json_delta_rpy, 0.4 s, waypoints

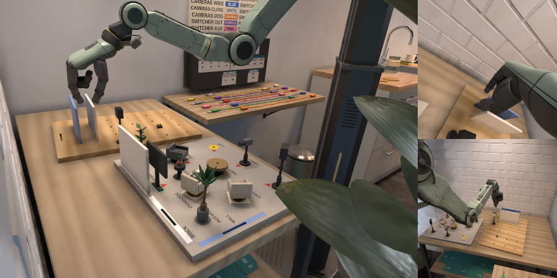R 622 484 173, 11 -1 -99, 71 70 8, 9, tips 19 36 149, 21 76 150, 8 53 88, -13 49 80. Base. Camera 60 1111 397, 27 -88 -40, -95 -32 5

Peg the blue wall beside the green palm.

{"arm": {"position": {"x": 114.0, "y": -57.6, "z": -5.9}, "rotation": {"roll": 3.1, "pitch": 3.3, "yaw": -1.4}, "thumb": {"thumb_x": 0.1, "thumb_y": 0.1, "thumb_z": 0.0}, "index": {"index_x": -0.1, "index_y": -0.1, "index_z": -0.1}, "middle": {"middle_x": 0.2, "middle_y": 0.0, "middle_z": 1.6}, "ring": {"ring_x": 0.0, "ring_y": 0.0, "ring_z": 0.1}}, "base": {"forward": -0.1, "left": 0.0, "turn_left": 0.0}}
